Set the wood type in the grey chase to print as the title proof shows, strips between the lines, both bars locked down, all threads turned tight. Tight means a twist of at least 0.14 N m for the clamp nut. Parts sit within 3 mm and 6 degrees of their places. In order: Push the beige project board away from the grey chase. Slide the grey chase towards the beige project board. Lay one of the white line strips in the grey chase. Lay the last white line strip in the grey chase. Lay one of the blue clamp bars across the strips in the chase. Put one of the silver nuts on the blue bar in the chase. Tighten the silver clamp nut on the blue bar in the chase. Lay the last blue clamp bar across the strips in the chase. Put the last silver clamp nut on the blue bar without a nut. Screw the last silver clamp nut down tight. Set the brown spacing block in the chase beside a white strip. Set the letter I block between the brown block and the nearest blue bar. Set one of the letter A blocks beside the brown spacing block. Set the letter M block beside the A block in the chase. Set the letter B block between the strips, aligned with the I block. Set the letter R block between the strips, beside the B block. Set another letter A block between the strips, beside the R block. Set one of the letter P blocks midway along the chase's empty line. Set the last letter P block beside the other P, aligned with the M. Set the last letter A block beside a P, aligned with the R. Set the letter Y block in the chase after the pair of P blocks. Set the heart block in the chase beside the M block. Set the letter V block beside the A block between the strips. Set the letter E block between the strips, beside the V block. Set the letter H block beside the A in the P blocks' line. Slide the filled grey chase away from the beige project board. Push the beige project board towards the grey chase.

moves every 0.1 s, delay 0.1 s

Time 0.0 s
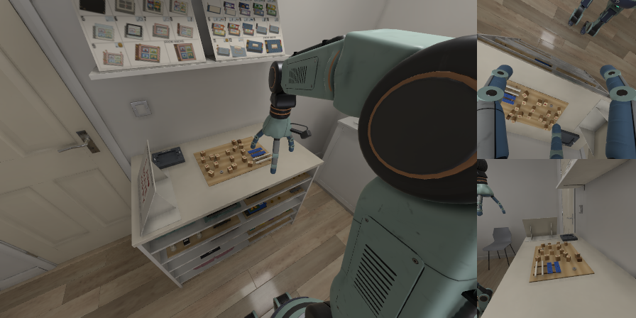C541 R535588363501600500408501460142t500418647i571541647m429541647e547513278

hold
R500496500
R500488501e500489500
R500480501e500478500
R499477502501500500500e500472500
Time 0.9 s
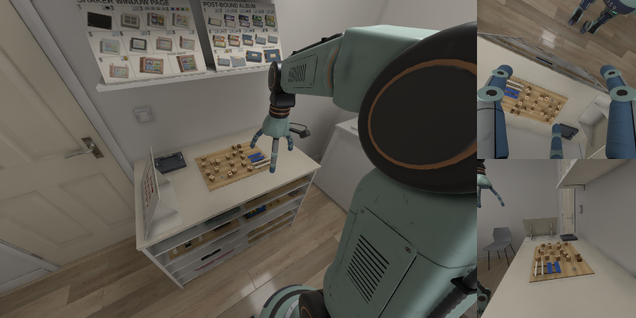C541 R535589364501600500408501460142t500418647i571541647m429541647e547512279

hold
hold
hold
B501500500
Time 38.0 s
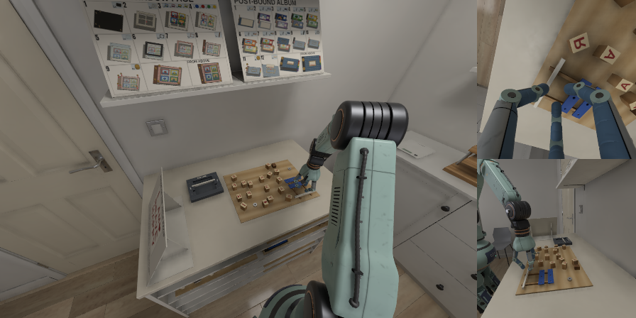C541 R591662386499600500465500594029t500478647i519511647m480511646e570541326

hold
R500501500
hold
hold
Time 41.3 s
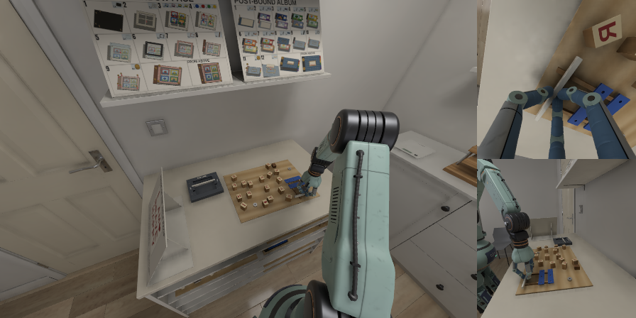C541 R594672386500600500466500594005t500486646i507506644m493506645e572547330

R500499500
R500495500
R499489500
R497477500i498493497m503493497
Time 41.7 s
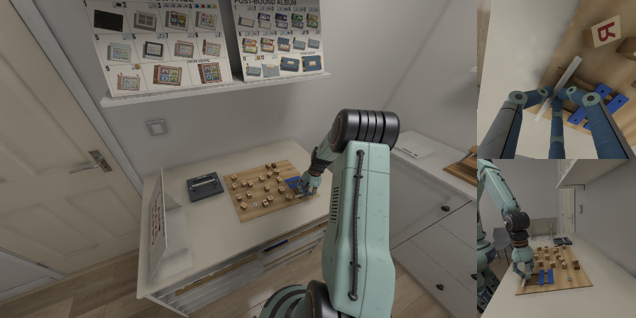C541 R594671386500600500466500594005t500486646i507506645m493506645e572546329

R491467501
R470472502
R449484504
R438493505500499501500
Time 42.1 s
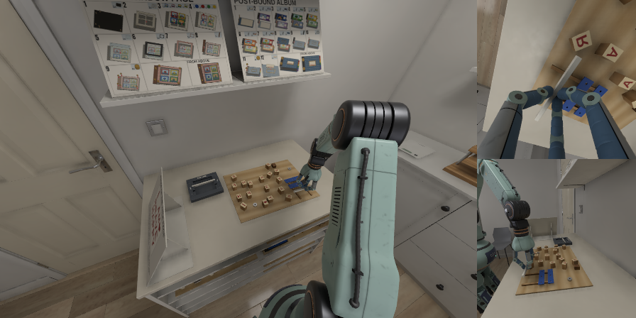C541 R588660386500600500466500594005t500486646i508505644m493505645e567539325

R436498505i499494498m502492497
R437500505501499501500
R437500505
R436500505
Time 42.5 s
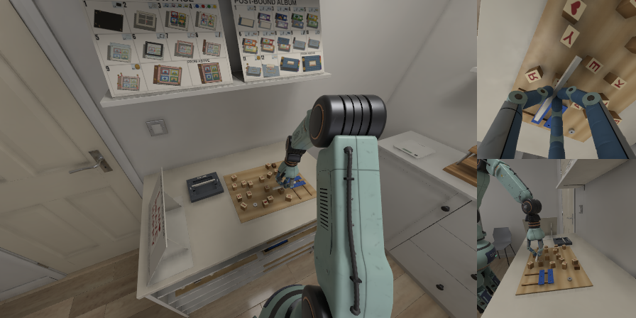C541 R560658388500600501464499593005t500486646i508505644m493505645e554537324

R435501506501499502500
R435501506
R437500505
R436500505501499502500t500510495i500493498m501493498
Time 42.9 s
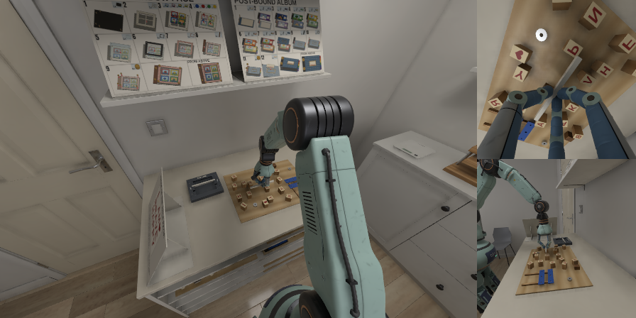C541 R532658390499600502464498593005t500486646i508505644m493505645e541538324

R435500505
R437500505501499501500
R436500505501499501500
R436500505501499502500
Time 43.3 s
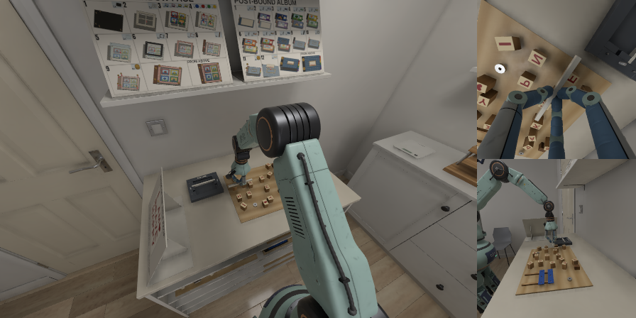C541 R500658392498600503462496593005t500486646i508505644m493505645e524545325

R435501505
R436502506501499501500
R439505505t500509496i494496496m507495495
R449512504
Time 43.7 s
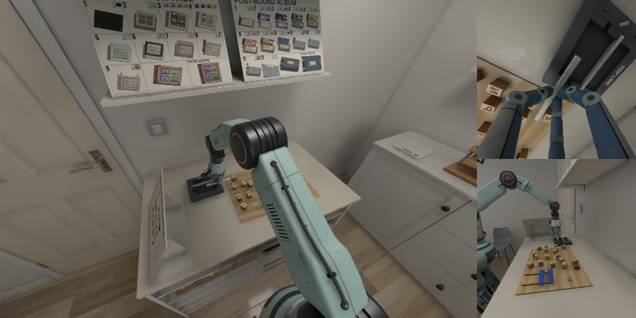C541 R475658394497600504461495592005t500486646i508505644m493505645e514552326

R463519503501500501500
R481518502
R495512501
R500506500
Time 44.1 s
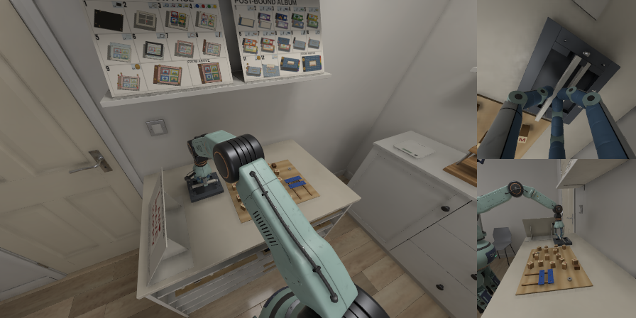C541 R458665395497600505461494592005t500486646i507506644m494505644e505564328

hold
R500500500500500501500
hold
hold
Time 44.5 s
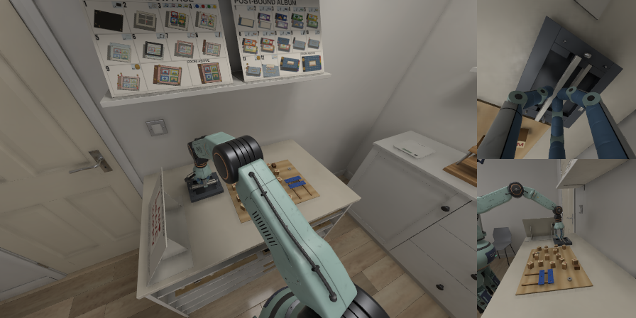C541 R458666396496600505461494592005t500486646i507506644m494505644e504565329

R500502499499499501500
R500505499498498501500
R501505499
R501504500
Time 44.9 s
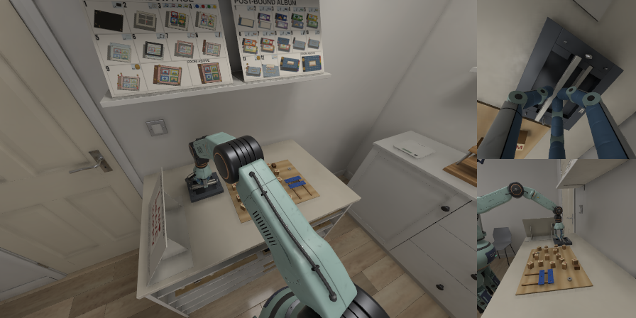C541 R458667395495600504460495592005t500486646i507506644m494505644e504566329

R500504500
R500504500
hold
R501502500
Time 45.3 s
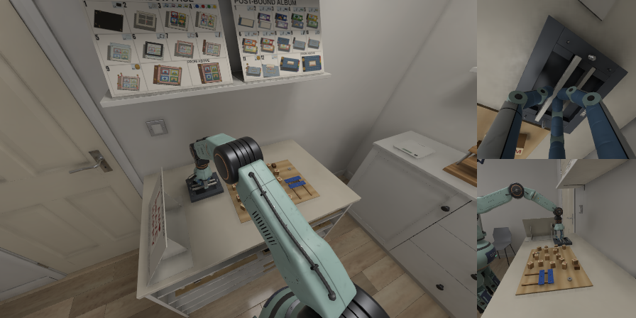C541 R458669395495600503460495591005t500486646i507506644m494505644e504567329

R501502500501500499500
R501501500501500498500
R500501498
R500502498499500499500
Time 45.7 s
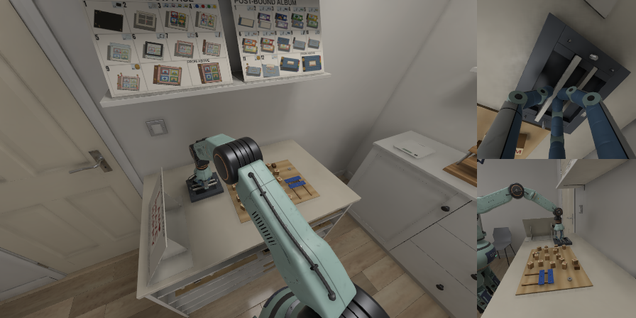C541 R458670395496600504460495591005t500486646i507506644m494505644e504567329

R500502500496500498500
R499503502493500497500
R498505503492500497500
R499505502492500497500
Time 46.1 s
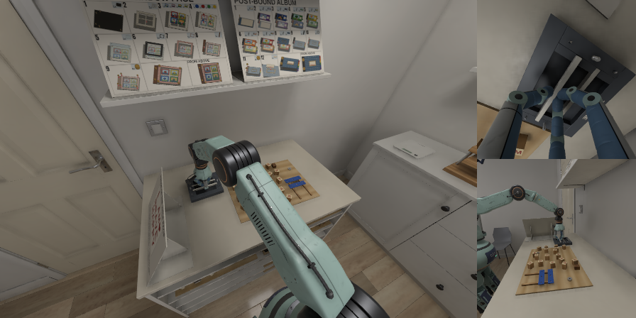C541 R458671395499600499460501592005t500486646i507506644m494506644e503572331

R500504501494500498500
R500503501497500499500
R500502500
hold
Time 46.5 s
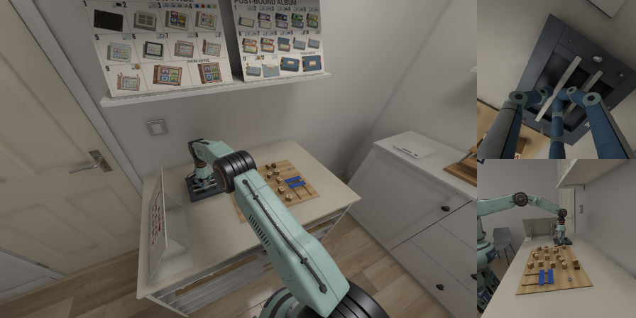C541 R458672395503599490460510591005t500486646i507506644m494506644e502581334

hold
Rt500508496
Rt500505497i498497498m502497498
Rt500499499i504501501m495501501
Rt500495500i509503502m490503502
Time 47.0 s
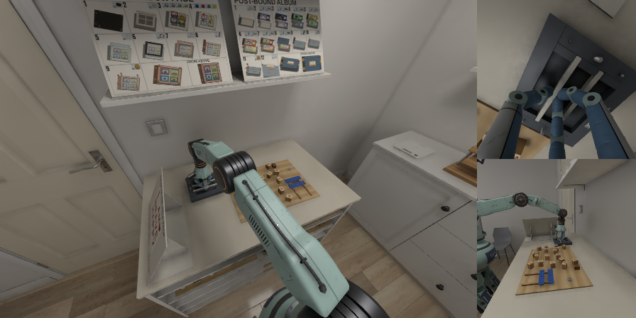C541 R458673395503599490460510591005t500486646i507506644m494506644e502582334

Ri510504502m489504502
Rt500496501i509503502m490504502
Rt500498500i503502501m492503502
Rm494503502
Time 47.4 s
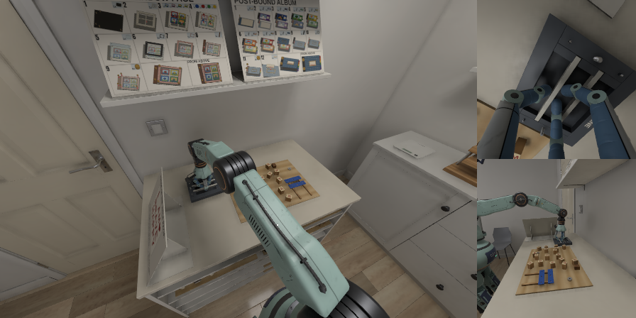C541 R458672395503599490460510591021t500481647i517509646m485509646e502581334

Rt500501500
Rt500501500m495502502
hold
R500499500m496502502
R500490500
R500481500
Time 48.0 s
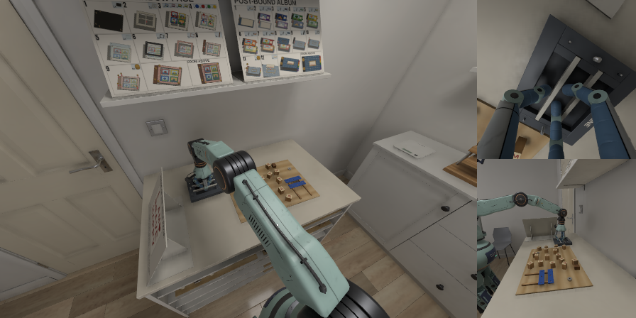C541 R458672395503599490460510591024t500481646i517510646m481510647e502581333

R500478500m502499499
R500480500m504499499
R500485500
R500490500
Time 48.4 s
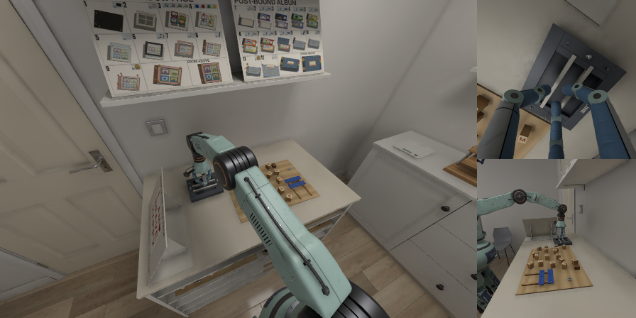C541 R458662395503599490460510591023t500481646i517510646m483510647e503576332

R500495500
R500498500
hold
hold
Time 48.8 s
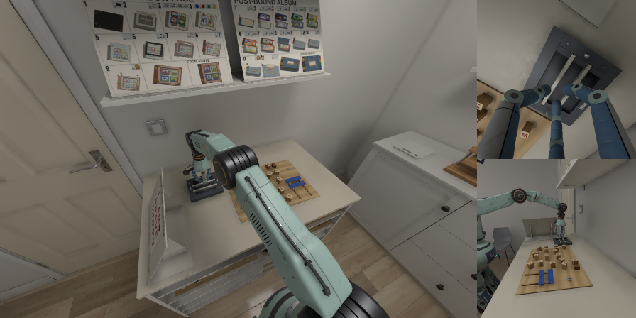C541 R458661395503599490460510591022t500481646i517510646m483510647e503575332

Rt500499500
Rt500491503i508504503m492504503
Rt500471506i525514506m475514506
Rt500454504i543524503m457525503
Rt500449498i546527497m454527497
Ri533519494m466519494
